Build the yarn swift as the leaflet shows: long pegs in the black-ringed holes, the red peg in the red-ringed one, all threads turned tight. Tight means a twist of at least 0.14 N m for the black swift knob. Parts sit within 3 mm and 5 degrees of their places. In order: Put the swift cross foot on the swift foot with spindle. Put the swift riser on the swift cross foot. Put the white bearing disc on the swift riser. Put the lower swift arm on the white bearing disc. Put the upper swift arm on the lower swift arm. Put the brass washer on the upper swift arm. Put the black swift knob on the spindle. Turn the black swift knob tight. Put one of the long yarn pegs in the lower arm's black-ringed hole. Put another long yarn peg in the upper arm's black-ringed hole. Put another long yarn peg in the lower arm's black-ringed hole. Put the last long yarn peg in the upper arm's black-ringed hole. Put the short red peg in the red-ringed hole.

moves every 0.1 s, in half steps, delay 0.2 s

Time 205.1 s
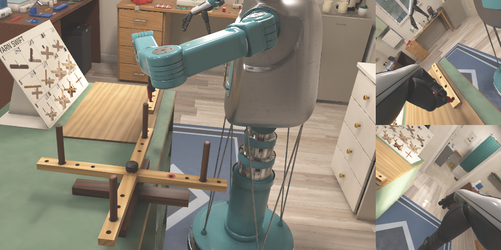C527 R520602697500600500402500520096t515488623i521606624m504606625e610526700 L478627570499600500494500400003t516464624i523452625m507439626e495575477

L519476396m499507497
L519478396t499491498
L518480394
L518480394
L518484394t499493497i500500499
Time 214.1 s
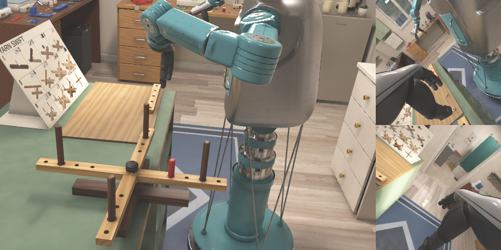C527 R520602697501600500402500520096t515488623i521606624m504606625e610526700 L490597520499600499493499400051t515486625i524421626m506420625e535558448

hold
L501500502
hold
hold
hold
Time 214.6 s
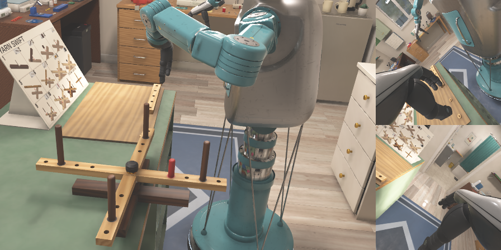C527 R520602697500600500402500520096t515488623i521606624m504606625e610526700 L490597525499600499493499400051t515486625i524421626m506420625e532558449

hold
hold
hold
hold
hold
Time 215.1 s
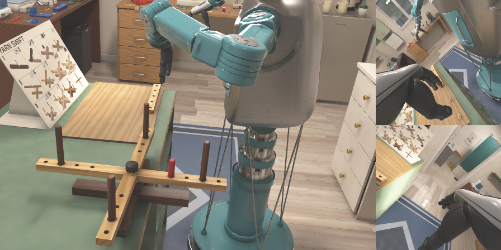C527 R520602697500600500402500520096t515488623i521606624m504606625e610526700 L490597525499600499493499400051t515486625i524421626m506420625e532558449

done
